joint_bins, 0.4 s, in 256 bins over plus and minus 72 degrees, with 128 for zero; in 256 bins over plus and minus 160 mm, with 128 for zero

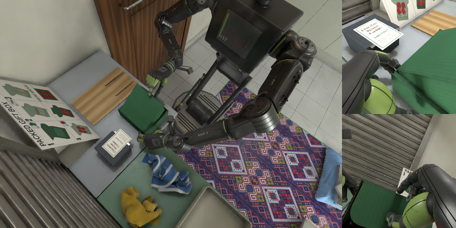R joints 11 43 -51 128 -50 -51 92, 461 -128 167, 77 27 -59, 62 -5 78, 24, tips 15 20 124, 15 75 125, 6 43 74, -10 40 66, -21 39 59. L joints 91 11 -142 61 26 21 129, 575 -27 61, -29 -51 -81, -90 44 4, 76, tips 15 -1 124, 24 -92 125, 6 -92 125, -10 -40 66, -21 -39 60. Torso joints 456. Base. Camera 732 170 872, -34 -22 -91, -71 69 10

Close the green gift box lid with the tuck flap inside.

129 124 127 121 121 127 133 68 128 127 128 128 128 128 128 128 128 128 128 128 128 128 128 128 128 128 128 128 128 128 202 128 128 128 128 128 128 128 128 128 128 128 128 128 128 128 128 128 128 128
